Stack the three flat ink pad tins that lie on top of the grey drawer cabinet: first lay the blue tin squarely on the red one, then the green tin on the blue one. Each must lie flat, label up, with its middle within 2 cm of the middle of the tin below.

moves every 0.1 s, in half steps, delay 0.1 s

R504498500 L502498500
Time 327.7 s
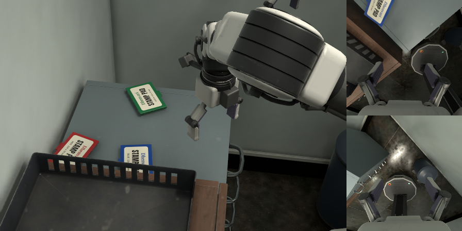C543 R584696572500600500579500561096e634603524 L526685441500600500579500561096e535589374

L494504503498504500500
R502498500 L481512506498508500500
L457524514494516499500
L436536521492526497500
L422546526490532497500
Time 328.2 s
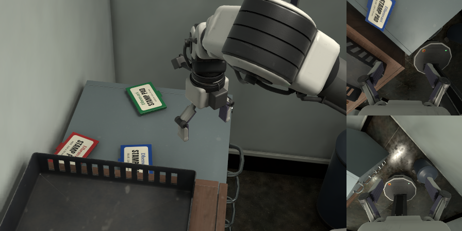C543 R584696572500600500579500561096e634603524 L520689443501600497584501554096e534588380

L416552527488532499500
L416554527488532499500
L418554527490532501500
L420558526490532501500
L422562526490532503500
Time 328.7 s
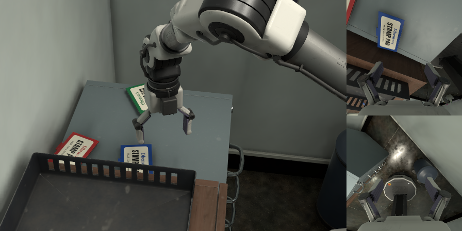C543 R584696572500600500579500561096e634603524 L498703450502599486596502528096e528592407

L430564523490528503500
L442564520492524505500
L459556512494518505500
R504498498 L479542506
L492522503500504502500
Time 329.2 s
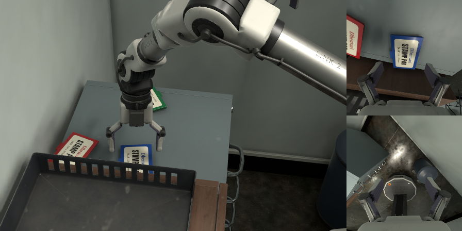C543 R584696572500600500579500561096e634603524 L483719455497598478600505507096e524606428

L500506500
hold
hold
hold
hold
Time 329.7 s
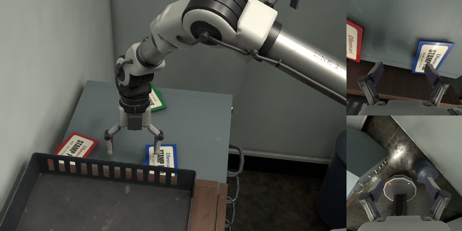C543 R584696572500600500579500561096e634602524 L483721456496598479600505506096e523609430

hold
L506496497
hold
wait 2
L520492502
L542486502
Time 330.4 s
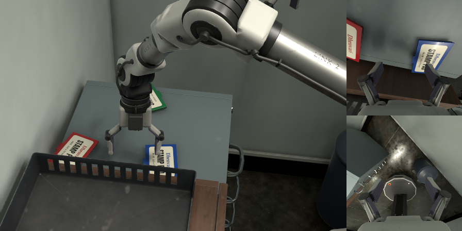C543 R584696572500600500579500561096e634603524 L483721455496598479600505506096e523609429

L569484505500502500500
L581490504
L563506504500502500500
L536518500
L514516499
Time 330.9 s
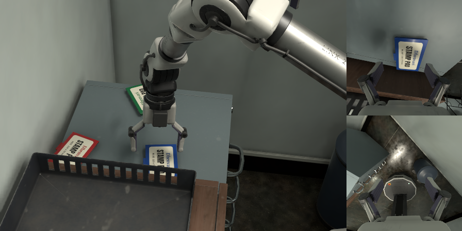C543 R584696572500600500579500561096e634603524 L497719456495598479600506505096e527602430

hold
hold
hold
L502510500
L502522500
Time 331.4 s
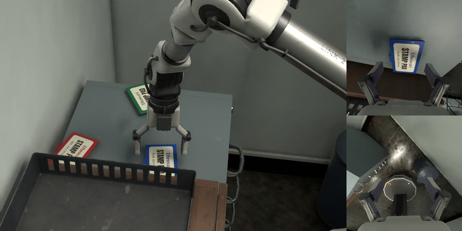C543 R584696572500600500579500561096e634603524 L499722456496598479600505505096e527603431

L502528500
L502526500
L502520498
L502510498
hold
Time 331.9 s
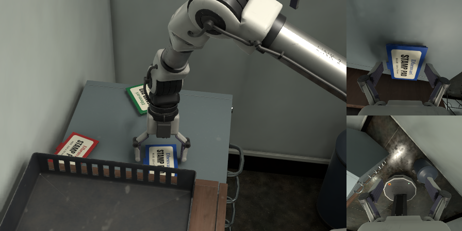C543 R584696572500600500579500561096e634603524 L499728456496598479600505505096e525607434

L504500500
L504498500500500500483
hold
hold
hold
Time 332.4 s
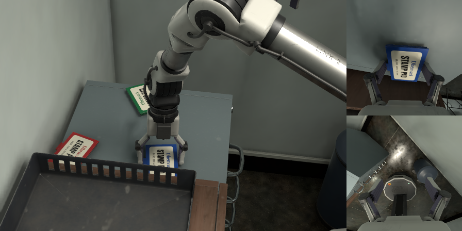C543 R584696572500600500579500561096e634603524 L499729456496598479600505505082e525608434

hold
L502498500500500500496
hold
hold
L498482500500502500500
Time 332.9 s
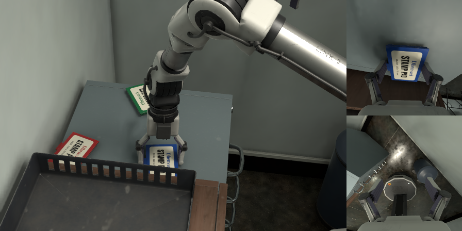C543 R584696572500600500579500561096e634603524 L499729457496598479600505505082e525608435

L490466501500504500500
L469448507500510502500
L445442514500516502500
L424450520500522500500
L412464523500526500500
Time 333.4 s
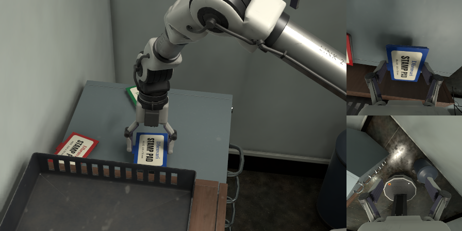C543 R584696572500600500579500561096e634603524 L490719459494598480600505496082e526604431

L406476526500528502500
L404484526500528502500
L404490526500528502500
L404496526500528504500
L412504523500526504500
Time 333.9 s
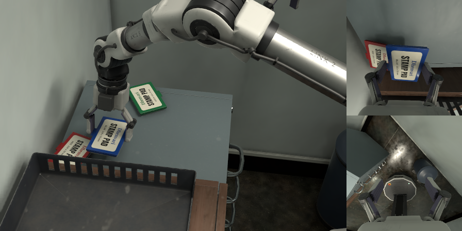C543 R584696572500600500579500561096e634602524 L466714465491598481596504473082e523613436

L424510520500522504500
L447514514500516504500
L469514509500510502500
L488508503
hold
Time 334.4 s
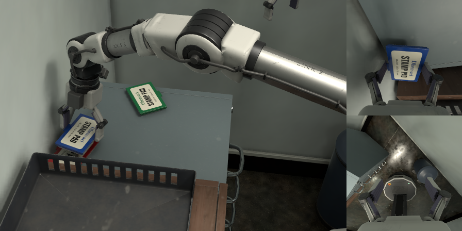C543 R584696572500600500579500561096e634602524 L450718469488598483591504459082e521632442

L504496498500500502500
hold
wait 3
L506496499
hold
hold
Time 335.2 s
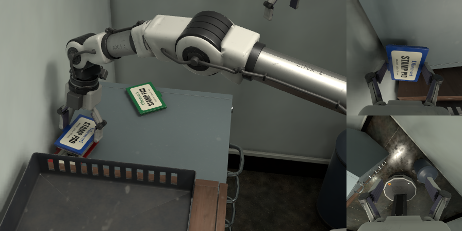C543 R584696572500600500579500561096e634602524 L450718469487598483591505459082e521633443

L506496497
hold
hold
L496504484
L489512471
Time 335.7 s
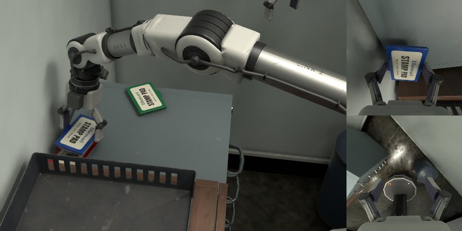C543 R584696572500600500579500561096e634602524 L450718469487598483591505459082e521633443

L489522469
L494526479
L499526488
L502516496500500502510
L504506498500500500509
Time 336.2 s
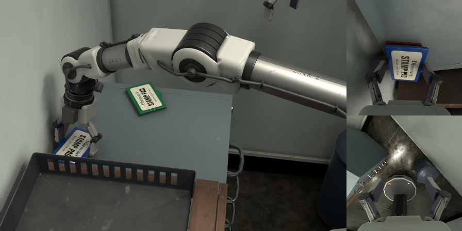C543 R584696572500600500579500561096e634602524 L447724464487598483591505459082e519638440

hold
hold
hold
hold
L508478501
L513462509500496500500
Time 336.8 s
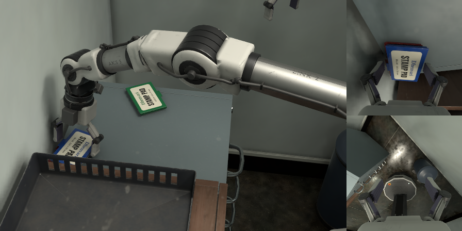C543 R584696572500600500579500561096e634602524 L447725464487598483591505459091e519639440

L534454533504484500500
L554462559508470499505
L568474575508464499500
L571484579508462497500
L571492579510462497500
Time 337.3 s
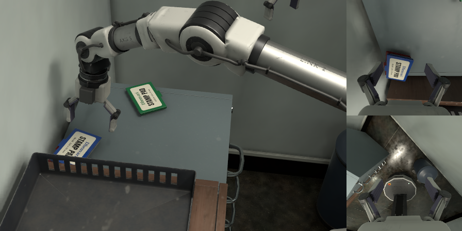C543 R584696572500600500579500561096e634602524 L458717477491599485597506478096e523629444

L571494579512462497500
L571498579512462499500
L571500579510462499500
L569506579510462501500
L569508579510462501500
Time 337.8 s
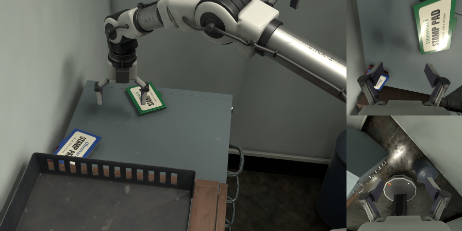C543 R584696572500600500579500561096e634602524 L475716497495600492599506512096e530624455

L566514574510464501500
L559518566510468501500
L543520548506476501500
L527520529504486502500
L513512513
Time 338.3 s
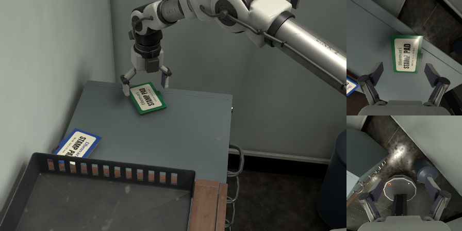C543 R584696572500600500579500561096e634602524 L488721513495600497592506538096e538625465

L504504504502498500500
L502498498
hold
L502498500
L502508500
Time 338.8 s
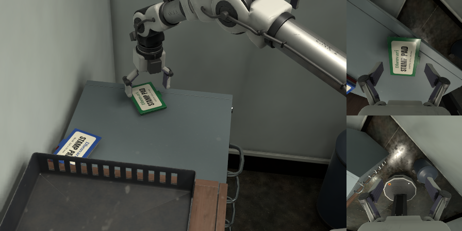C543 R584696572500600500579500561096e634602524 L489722514495600498591505540096e539626466

L502520500
L502528500
L500526500
L502520500
L502510498
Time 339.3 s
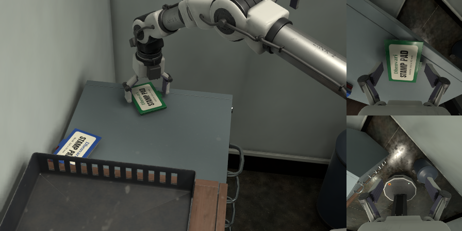C543 R584696572500600500579500561096e634602524 L488728514495600497592505540096e538631467

L504502498
hold
hold
L502498500500498500483
hold
hold
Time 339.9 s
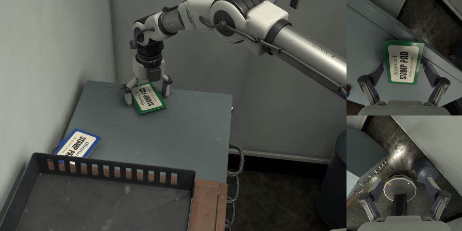C543 R584696572500600500579500561096e634602524 L488729514495600498591505540096e538633467

hold
hold
L504498498500502500497
L504498498500502502497
hold
hold
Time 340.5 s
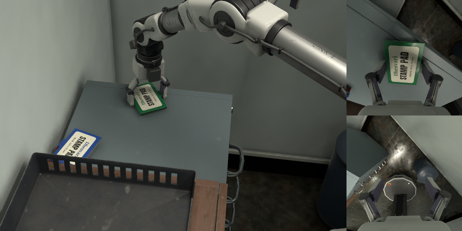C543 R584696572500600500579500561096e634602524 L488729514495600498592505540082e538633467

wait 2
L502498498500498500497
L502494498500500500497
L499480494500502500500
L493462487500506500497
L476446464500516500497
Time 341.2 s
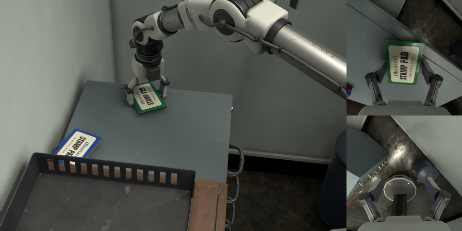C543 R584696572500600500579500561096e634602524 L488727514495600498592505539082e538632467

L460440442500528500497
L448446427500536500500
L444458421500538500500
L441472420498538502500
L441478420498538502500
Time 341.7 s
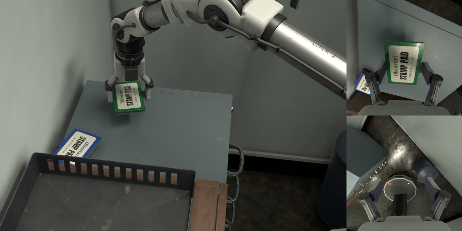C543 R584696572500600500579500561096e634602524 L476716498495600500599505514082e532621455

L443482419498538502500
L444486421500538502500
L444490421500538502500
L444494421498538500500
L446498425498536500500
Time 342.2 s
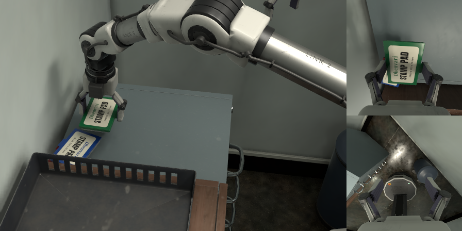C543 R584696572500600500579500561096e634602524 L460713478495600502598505480082e523620440

L451502435498532502500
L465508451500524502500
L481510470500514502500
L494506484500506502497
L501500494498502502497
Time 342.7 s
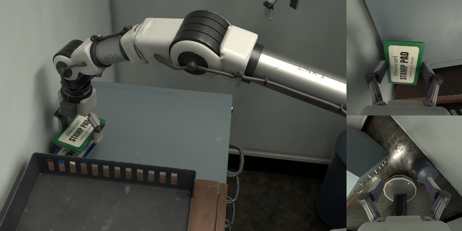C543 R584696572500600500579500561096e634602524 L450715465495600503591505459082e518626432

L504496500498500502497
hold
L504496500500500500500
hold
hold
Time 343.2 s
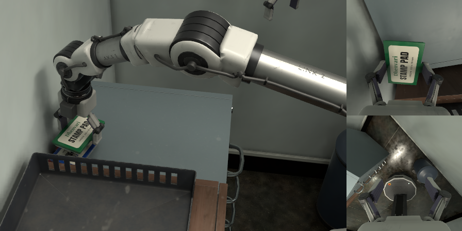C543 R584696572500600500579500561096e634602524 L450715465495600502591506458082e518627432

L499506488
L496516480
L496526480
L499526488
L501522494500498502500
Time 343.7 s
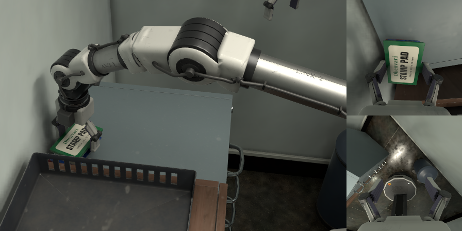C543 R584696572500600500579500561096e634602524 L449719462495600502591505458082e517629431

L504512498500498502509
L506504497
L504498500500500500500
hold
hold
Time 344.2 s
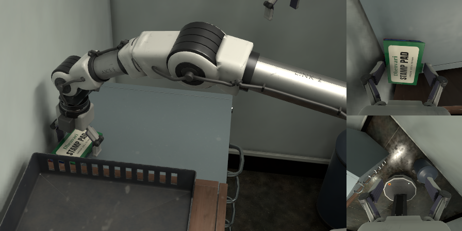C543 R584696572500600500579500561096e634602524 L449722462495600502591506459091e517632431

hold
L506476497
L508452497
L517420494
L531402489500500500505
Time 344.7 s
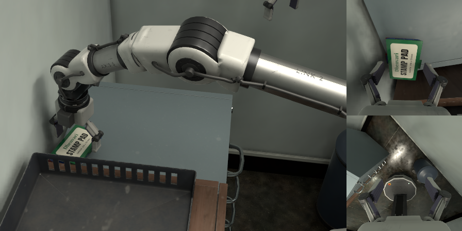C543 R584696572500600500579500561096e634602524 L449717462494600502591506459091e517628430

L545398483
L552412479
L548436481
L535460486
L519482494
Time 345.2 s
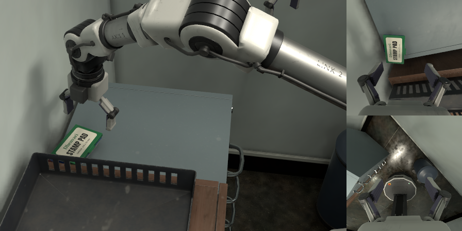C543 R584696572500600500579500561096e634603524 L459696458494600503591507459096e521606418

L508492497
hold
hold
hold
hold
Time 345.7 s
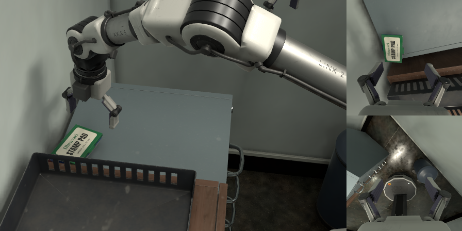C543 R584696572500600500579500561096e634603524 L460695457494600502591506459096e522604416

hold
hold
hold
hold
hold
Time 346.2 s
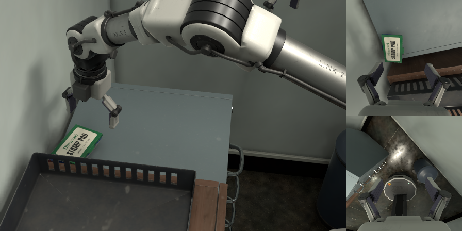C543 R584696572500600500579500561096e634603524 L460695457495600502591506459096e522604416

hold
hold
hold
hold
hold
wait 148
done
